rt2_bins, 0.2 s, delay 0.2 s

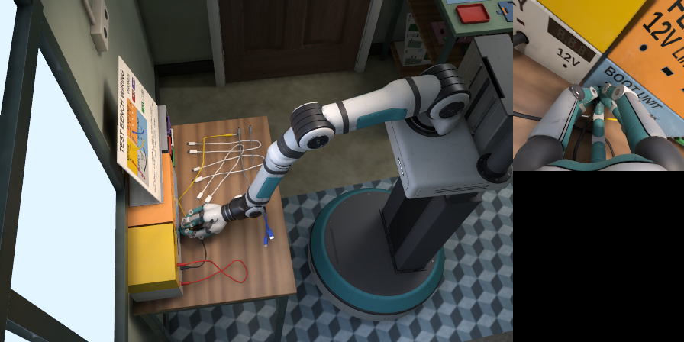R 801 95 820, 92 7 -38, -5 -95 -29, 6, tips 0 -9 146, 9 -2 146, 5 9 146, -8 11 145, -12 -5 146. Base. Camera 628 781 2360, -5 -49 -87, -99 11 0

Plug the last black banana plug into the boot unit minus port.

0 128 128 128 128 128 128 216 128 118 131 140 124 132 136 139 132 122 136 132 117 125 132 128 128 128
